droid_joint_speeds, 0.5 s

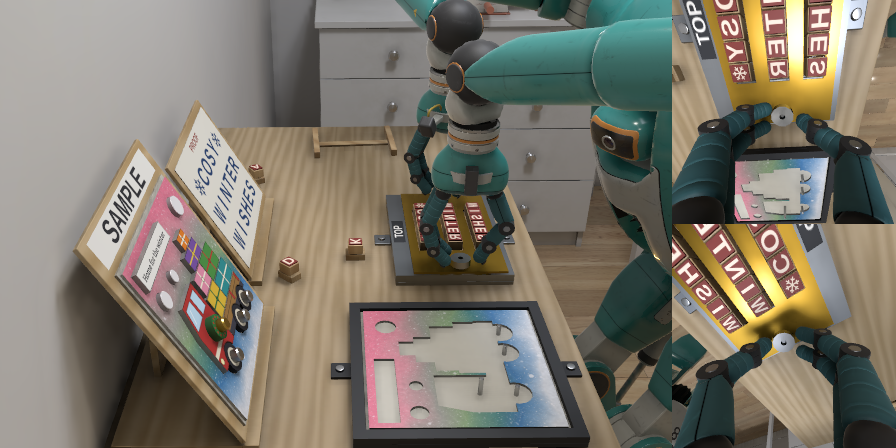R joints 118 47 -81 115 97 -83 132, 404 -25 892, 1 0 -100, 78 -62 1, 26, tips 0 -22 145, 12 21 146, -12 21 146. L joints 127 71 -99 120 -77 72 -126, 439 162 892, 0 -1 -100, -95 31 -1, 27, tips 0 22 145, 12 -21 147, -12 -22 147. Torso joints 398. Base. Camera 759 965 1408, -17 -86 -49, -98 20 -1

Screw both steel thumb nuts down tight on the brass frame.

[-0.07, -0.01, 0.08, 0.00, -0.03, -0.06, -2.23, 0.79, 0.000, 0.000, 0.000, 0.000, 0.000, 0.000, 0.000, 0.000, 0.000, 0.14, -0.03, -0.17, 0.00, 0.04, -0.10, 2.22, 0.79, 0.000, 0.000, 0.000, 0.000, 0.000, 0.000, 0.000, 0.002, -0.002, 0.000, 0.000, 0.000, 0.000]
